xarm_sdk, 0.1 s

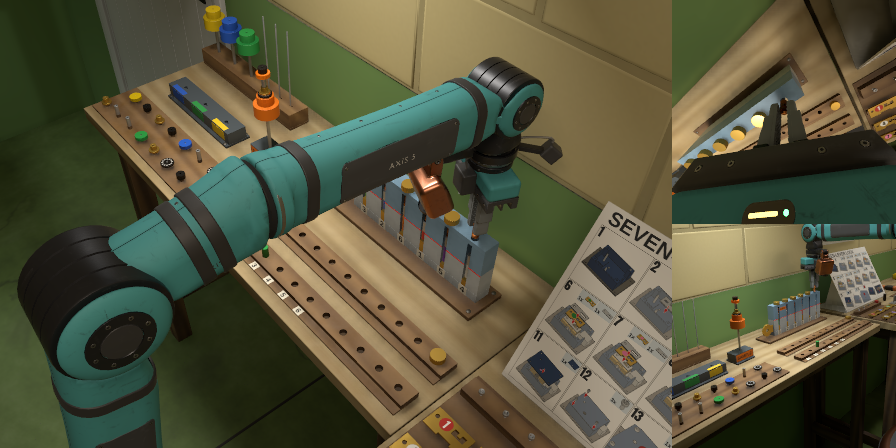R 659 -183 155, 0 0 -100, -61 -79 0, 10. Camera -64 -468 885, 57 44 -70, 60 -80 -1
arm.set_servo_cartesian([659.4, -183.1, 155.3, -179.9, 0.3, -37.9])
arm.set_gripper_position(81)

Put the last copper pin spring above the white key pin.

arm.set_servo_cartesian([659.0, -184.0, 153.5, -179.9, 0.4, -38.4])
arm.set_gripper_position(61)
